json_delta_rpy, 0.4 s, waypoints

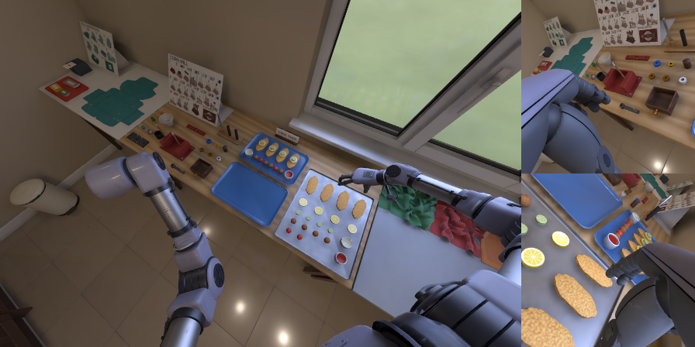R 345 -572 157, 6 -9 -99, 76 65 -1, 96, tips 15 -12 123, 26 105 124, 5 106 125, -11 40 66, -27 37 60. L 608 166 390, 0 0 -100, -100 0 0, 96, tips 15 12 123, 26 -105 124, 5 -106 125, -16 -106 122, -40 -102 103. Base. Camera 219 -28 913, 44 -20 -88, -42 -91 0

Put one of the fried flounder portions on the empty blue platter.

{"right": {"position": {"x": -9.8, "y": 3.7, "z": 0.7}, "rotation": {"roll": 4.9, "pitch": 3.1, "yaw": -3.5}, "thumb": {"thumb_x": -0.1, "thumb_y": 0.3, "thumb_z": 0.1}, "ring": {"ring_x": 0.1, "ring_y": -0.3, "ring_z": 0.4}, "little": {"little_x": 0.1, "little_y": 0.0, "little_z": -0.1}}, "left": {"position": {"x": 0.0, "y": -0.1, "z": 0.0}}}
